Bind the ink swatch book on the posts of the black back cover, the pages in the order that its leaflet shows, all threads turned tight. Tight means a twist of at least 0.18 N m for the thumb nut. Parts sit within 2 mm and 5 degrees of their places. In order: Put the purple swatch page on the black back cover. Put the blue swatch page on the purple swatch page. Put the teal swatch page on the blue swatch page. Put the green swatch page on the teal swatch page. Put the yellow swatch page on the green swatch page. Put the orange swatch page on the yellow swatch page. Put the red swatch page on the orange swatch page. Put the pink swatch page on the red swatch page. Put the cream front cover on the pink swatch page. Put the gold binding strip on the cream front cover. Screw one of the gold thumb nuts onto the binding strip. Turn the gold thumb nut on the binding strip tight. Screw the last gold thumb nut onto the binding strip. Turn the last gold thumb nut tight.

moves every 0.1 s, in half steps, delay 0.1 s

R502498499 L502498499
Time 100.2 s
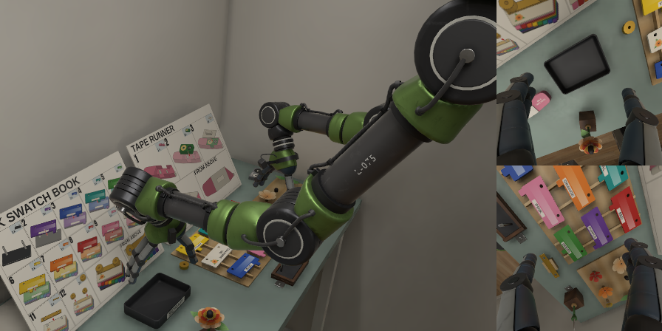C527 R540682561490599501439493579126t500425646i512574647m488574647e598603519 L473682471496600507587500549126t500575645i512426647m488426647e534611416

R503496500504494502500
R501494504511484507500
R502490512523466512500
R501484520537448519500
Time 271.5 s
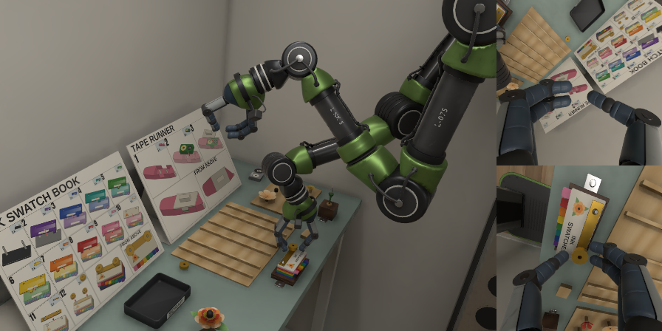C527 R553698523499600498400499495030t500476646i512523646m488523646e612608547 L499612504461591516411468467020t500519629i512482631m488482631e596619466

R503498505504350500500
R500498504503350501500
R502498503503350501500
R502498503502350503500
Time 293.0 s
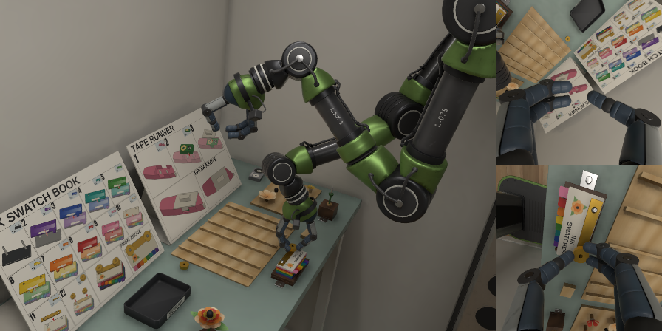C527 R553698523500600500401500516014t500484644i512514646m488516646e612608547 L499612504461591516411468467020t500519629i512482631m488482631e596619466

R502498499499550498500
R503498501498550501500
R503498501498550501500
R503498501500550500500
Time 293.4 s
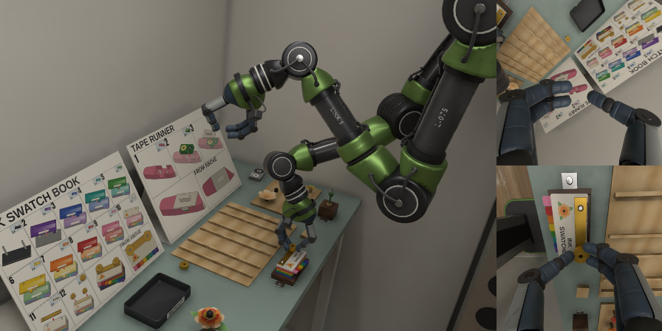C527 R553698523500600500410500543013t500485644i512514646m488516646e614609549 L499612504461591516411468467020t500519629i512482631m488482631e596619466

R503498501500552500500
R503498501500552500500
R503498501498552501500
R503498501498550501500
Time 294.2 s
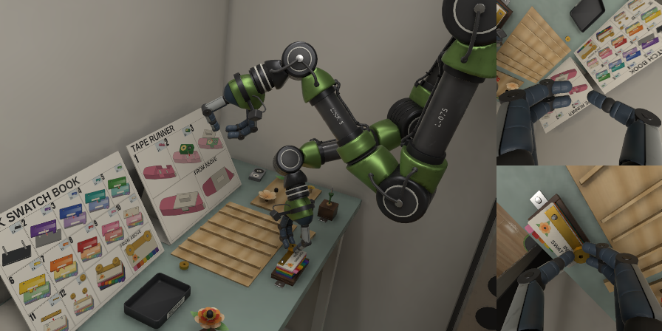C527 R553698522500600500448500585013t500485644i512513645m488517646e623613553 L499612504461591516411468467020t500519629i512482631m488482631e596619466

R504498500498530501500i500489495m500481492
R504498500500522500500
R503500501500518500500
R503500501501518502500
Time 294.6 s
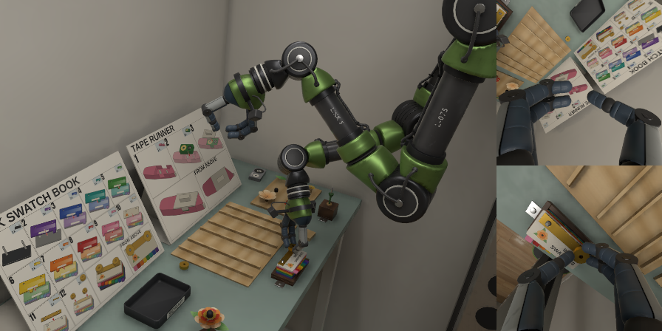C527 R553698522500600500464500593013t500484644i512513645m488517646e627615554 L499612504461591516411468467020t500519629i512482631m488482631e596619466

R504498503501518502500
R505498502500518500500
R504498500500518500500
R503498501500518500500
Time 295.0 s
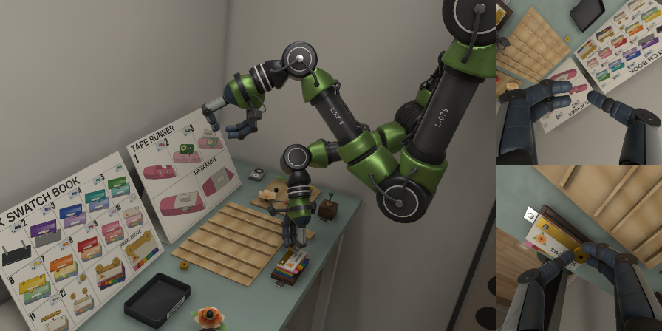C527 R553698522500600500473500596013t500484644i512512645m488517646e628615554 L499612504461591516411468467020t500519629i512482631m488482631e596619466

R503498501500518500500
R503500501500518500500
R503500501500518500500
R503498501500518500500
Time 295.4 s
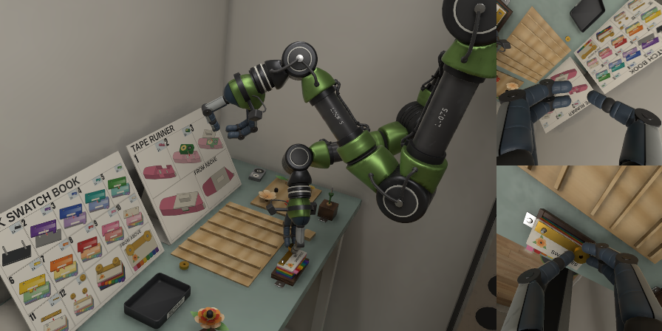C527 R553698522500600500482500598013t500484644i512512645m488517646e630616555 L499612504461591516411468467020t500519629i512482631m488482631e596619466

R503498501499518503500
R503498501500496500500
hold
hold
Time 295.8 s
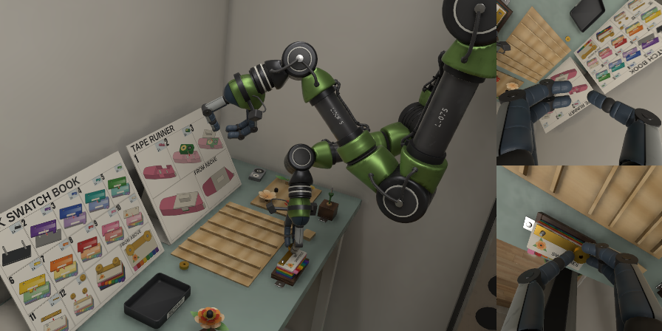C527 R553698522500600500486500599013t500484644i512512645m488517646e632616555 L499612504461591516411468467020t500519629i512482631m488482631e596619466

hold
hold
Lt500502502i500498501m500498501
Lt500513511i500488510m500488510
Rt500517493i500490496m500480491 Lt500532518i500468517m500468517
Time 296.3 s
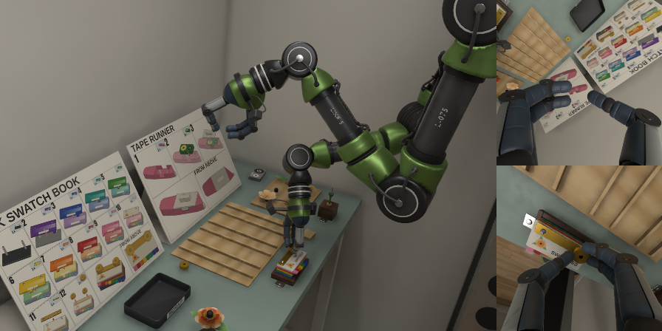C527 R553698522501600500483500599013t500484644i512512645m488517646e630616555 L499612504461591516411468467022t500521631i512481632m488481632e596619466

Lt500544514i500453514m500453514
Lt500538506i500458505m500458505
hold
Lt500512498
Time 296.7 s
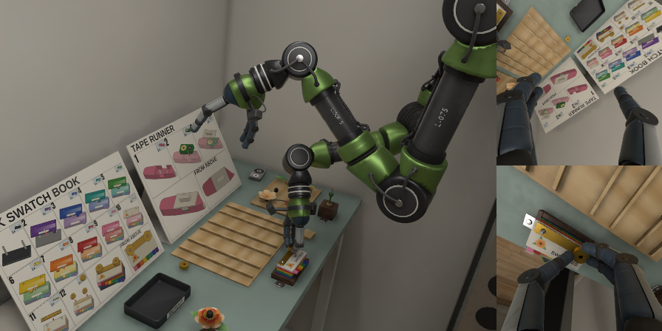C527 R553698522501600500483500599013t500484644i512512645m488516646e630616555 L499612504461591516411468467118t500567648i512432648m488432648e596619466

Li500497499m500497499
hold
Rt500510496i500495498m500489496 Lt500501499
Rt500501500i500499500m500499500
Rt500499500i500501500m500501500
Rt500498500i500503500m500502500
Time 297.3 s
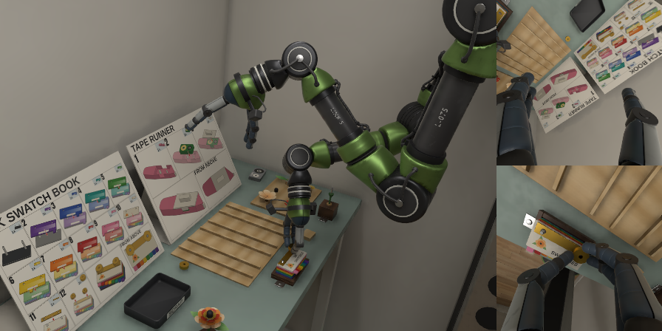C527 R552698522501600500483500599015t500483645i512513645m488518647e630616555 L499612504461591516411468467126t500575645i512426647m488426647e596619466

R503500501t500497500i500504500m500503500
Rt500495500i500507500m500504500
Rt500495501i500508501m500504500
Ri500508501
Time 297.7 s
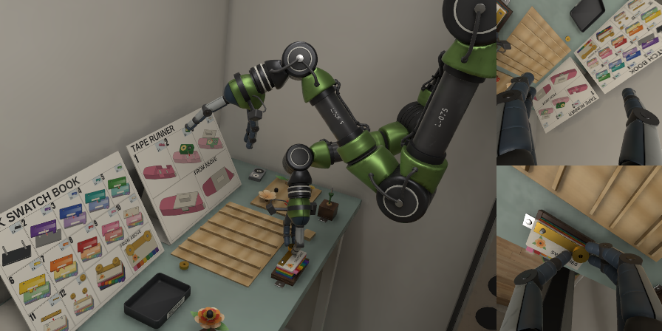C527 R553698522501600500484500599024t500478645i512519646m488521647e630616555 L499612504461591516411468467126t500575645i512426647m488426647e596619466

Ri500504501
Rt500499500
R502492499 L503502501t500492501i500507500m500507500
R502478499 L500508500t500487500i500512499m500512499
R503464501499500503500 L498522501i500511499m500510499
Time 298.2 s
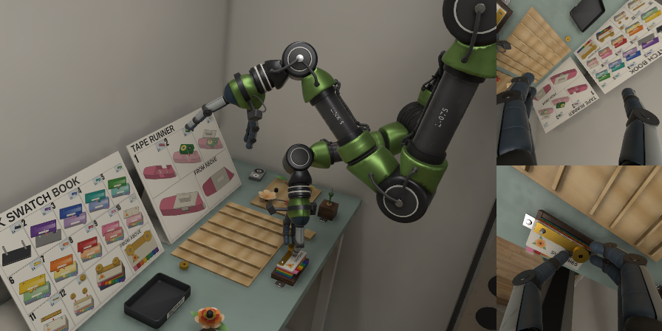C527 R553698522501600500484500599030t500476645i512524647m488523647e630616555 L499612504461591516411468467126t500573646i512429647m488429647e596619466

R503452501498500508500 L495538503500498500500t500490499i500510499m500510499
R503454501495500519500 L491556505t500489500i500512500m500512500
R502466503487500535500 L487572505501498502500t500488500i500513500m500512500
R500480504483502548500 L485584506503498501500t500488500i500513500m500512500
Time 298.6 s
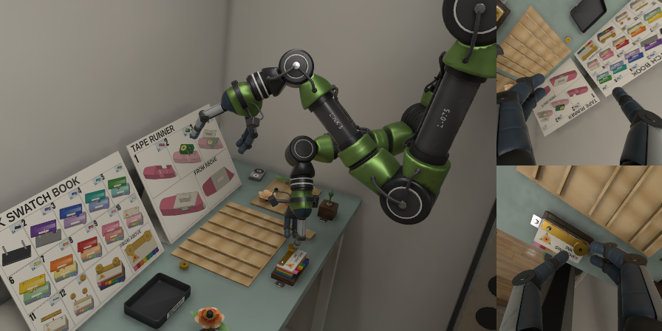C527 R552692522497600499484501599031t500476645i512524647m488523647e635617556 L498618505462591516411468466097t500558645i512444646m488444647e598619465

R500488504482502554500 L484592504503496501500t500488500i500512500m500512500
R497492506486502549500 L482596505t500488500i500512500m500512500
R486496508488502536500 L481596506501496502500t500488500i500512500m500512500
R479502507492504523500 L481598506501496502500t500488500i500512500m500512500
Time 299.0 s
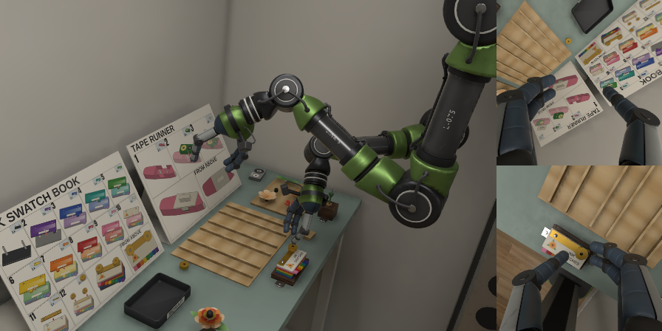C527 R551689523470595490484506599031t500476645i512524647m488523647e649619559 L495632506461591516412469464067t500543646i512459646m488459647e602619463

R474512507 L481598506503496501500t500488500i500511500m500512500
R480516505 L481598506502496499500t500493498i500505499m500505499
R488512502501502502500 L482596505501496497500t500498500i500502500m500502500
L482594505499496494500t500495499i500504499m500504499
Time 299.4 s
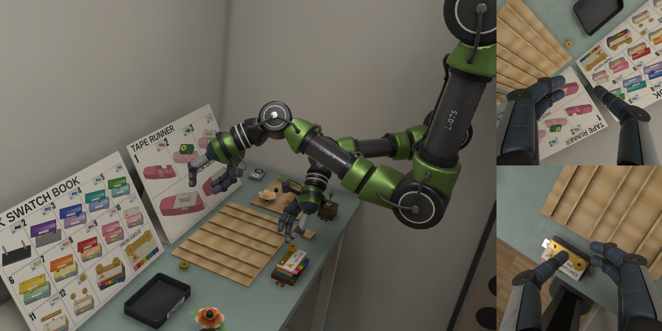C527 R547690524461591487485508599031t500476645i512524647m488523647e650619559 L491649507461591516413469462040t500529645i512472646m488471646e603619463

L482592505497496490500t500485496i500512498m500512498
L481590506495496487500t500498500i500502500m500502500
L481586506494498481500t500504501i500498501
R503500501 L481584506491498475500
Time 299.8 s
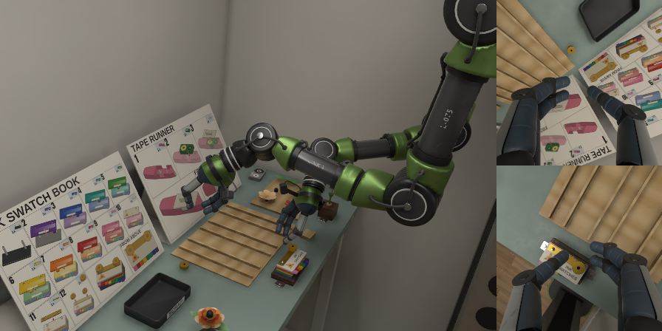C527 R547691524460591488485507599031t500476645i512524647m488523647e649619559 L488665508465593514412473460024t500520643i512479645m488478645e598619465

L481578506488498470500m500498501
L482574505487498468500t500501501
L482570505488498466500
L484570504488498466500
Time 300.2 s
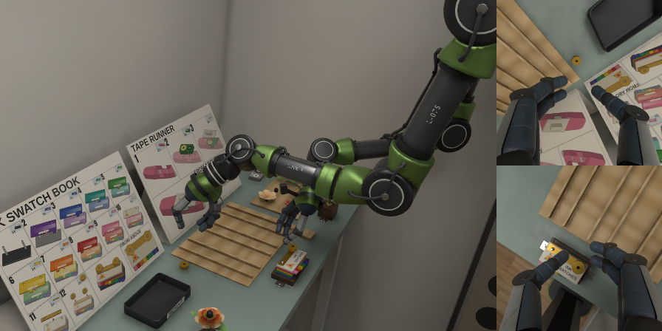C527 R547691524460591488485507599031t500476645i512524647m488523647e649619559 L485678508478597509410483461035t500527645i512475646m488474646e588617471

L487570505488498470500
L492568502490498478500
L497564502
L500552500
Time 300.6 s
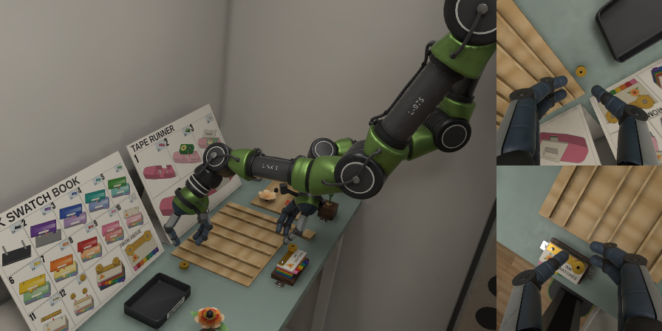C527 R547691524460591488485507599031t500476645i512524647m488523647e649619559 L482692509498600501408498460036t500527646i512475646m488474647e574613477

L503540501
L504526500500500500500
L503516501
L502508499
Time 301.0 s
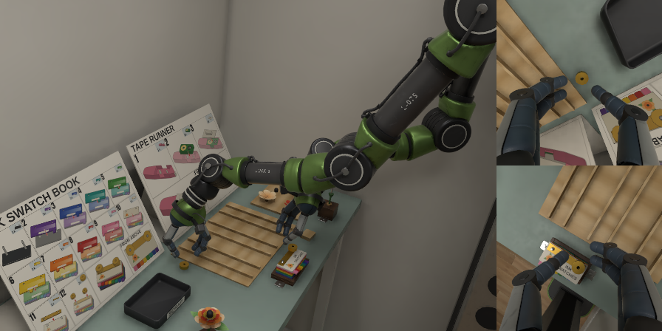C527 R547691524460591488485507599031t500476645i512524647m488523647e649619559 L482699509500600500408500460036t500527646i512475646m488474647e570610480

L502506499
hold
hold
hold
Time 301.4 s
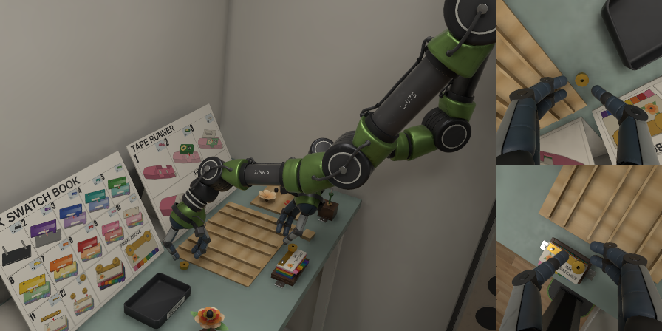C527 R547691524460591488485507599031t500476645i512524647m488523647e649619559 L482701509500600500408500460036t500527646i512475646m488474647e569610480

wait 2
L500498500500508500500
L500498500500518500500
L497498499500536500500
L496498497500552500500
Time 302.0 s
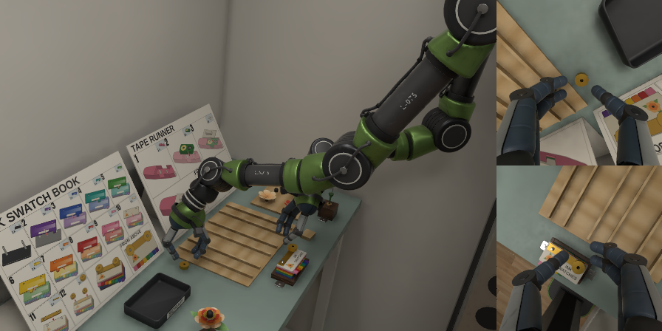C527 R547691524460591488485507599031t500476645i512524647m488523647e649619559 L482701509500600500406500465036t500527646i512475646m488474647e569610480

L495498498500564500500
L494498497501570502500
L494498497501566502500
L495500496501558502500
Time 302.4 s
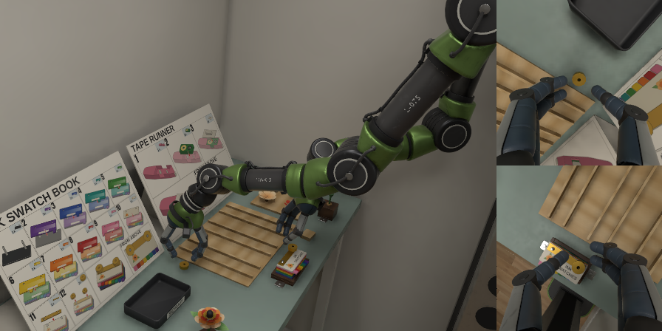C527 R547691524460591488485507599031t500476645i512524647m488523647e649619559 L481701509501600500400501500036t500527646i512475646m488474647e571612477

L495500498501542502500
L497502499501528502500
L499502498
L502502499
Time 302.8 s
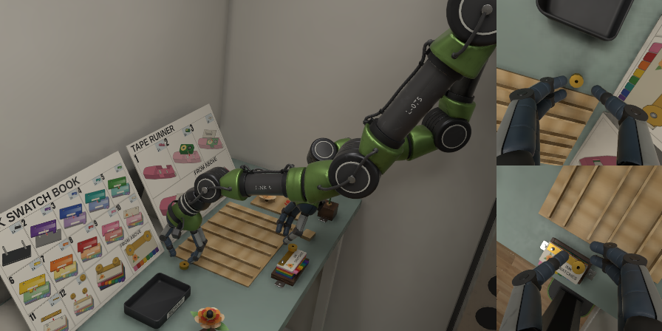C527 R547691524460591488485507599031t500476645i512524647m488523647e649619559 L480702509500600500403500524036t500527646i512475646m488474647e571612475

hold
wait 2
L502500499
L502504499
L503508501
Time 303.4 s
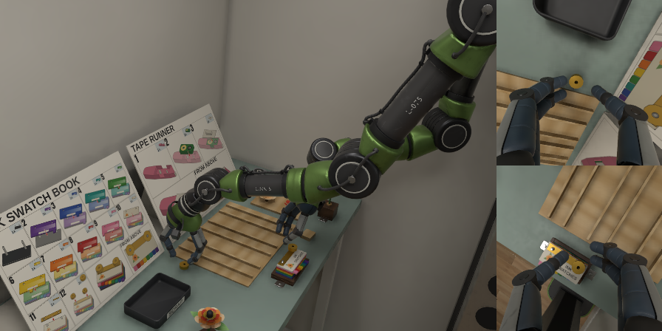C527 R547691524460591488485507599031t500476645i512524647m488523647e649619559 L480702509500600500403500525036t500527646i512475646m488474647e571612475

L504510500497500499500
L504512500
L503512501
L504514500500500500500
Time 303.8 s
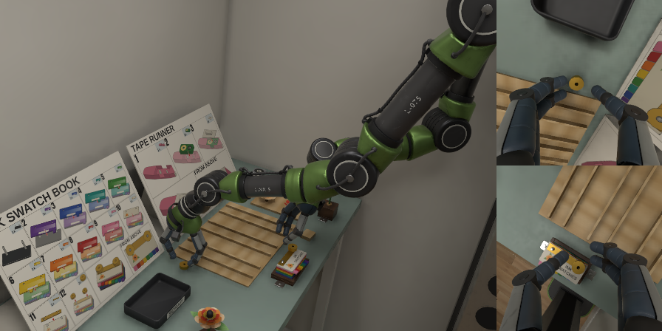C527 R547691524460591488485507599031t500476645i512524647m488523647e649619559 L480704508500600500403500525036t500527646i512475646m488474647e570611475

L503512501
L502514499
L502512499
L502512499
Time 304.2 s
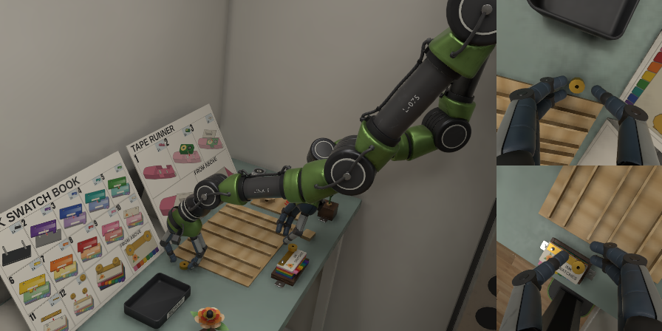C527 R547691524460591488485507599031t500476645i512524647m488523647e649619559 L480706509500600499403501525036t500527646i512475646m488474647e569611476

L502508499
L502506499
hold
hold
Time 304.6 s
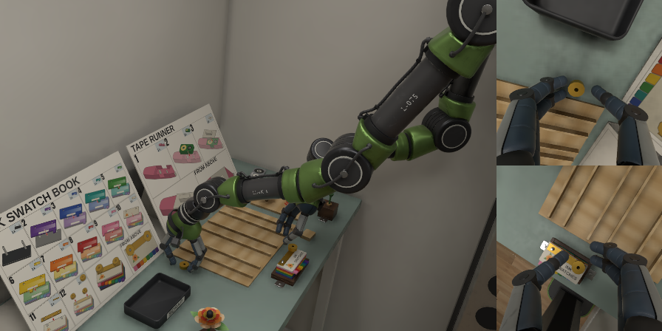C527 R547691524460591488485507599031t500476645i512524647m488523647e649619559 L480709508500600499403500525036t500527646i512475646m488474647e567610476

L503500501
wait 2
Lt500499500m500501500
Lt500495500i500509500m500510500
Li500510500m500510500
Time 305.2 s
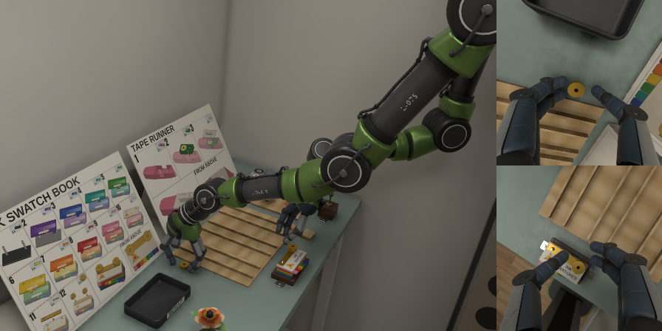C527 R547691524460591488485507599031t500476645i512524647m488523647e649619559 L480709508500600500403500525035t500526646i512475646m488475647e567610477

Lt500495500i500505500m500506500
Lt500495500i500504500m500504500
Lt500495500
Lt500493498i500505499m500506498
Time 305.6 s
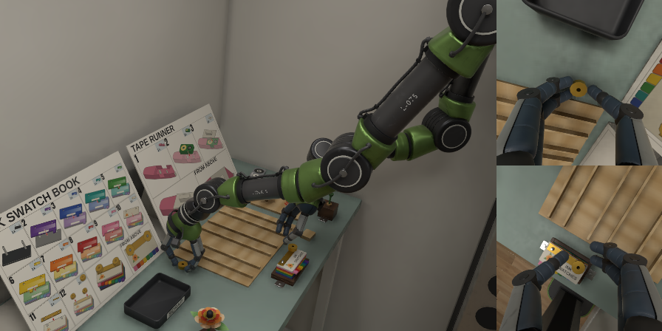C527 R547691524460591488485507599031t500476645i512524647m488523647e649619559 L480709509500600500403500525021t500521646i512482646m488483647e567610477

Lt500485494i500512496m500513495
Lt500483492i500514494m500515494
R502490499 Lt500486494i500512495m500512495
R502476499 Li500512496m500512496
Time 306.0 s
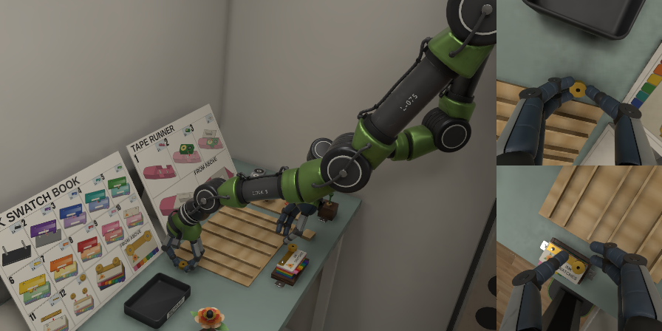C527 R547691524460591488485507599031t500476645i512524647m488523647e649619559 L480709508500600499403500525014t500517644i512485646m488485646e567610477

R503446501 Li500513495m500513495
R503416501 Lt500486495
R503388501
R502370499
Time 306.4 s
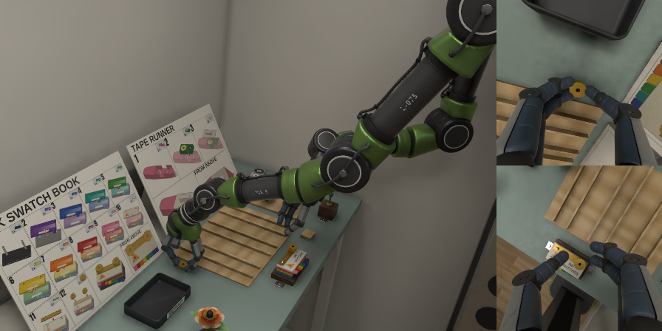C527 R547682524460591487485507599031t500476645i512524647m488523647e651619559 L480709508500600500403500525014t500517644i512485646m488485646e567610477

R503362501
R503358501 Lt500487495m500512496
R503358501501500502500 L502488499
R502356499 L502472499t500488496i500512496
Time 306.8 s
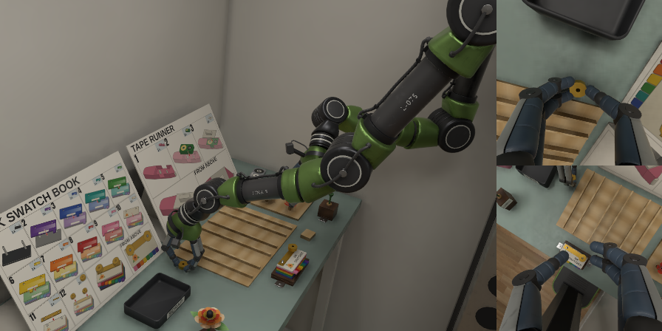C527 R547662524460591488485507599031t500476645i512524647m488523647e652619559 L480709508500600500403500525014t500517644i512485646m488486646e567610477

R496358497498504501500 L505454502501494502500
R486360499495510498500 L511442503501484502500m500511496
R476366498492516498500 L521446509505464504500t500489496i500510496m500510496
R465376494492520498500 L533462514507438505500t500490496m500509497
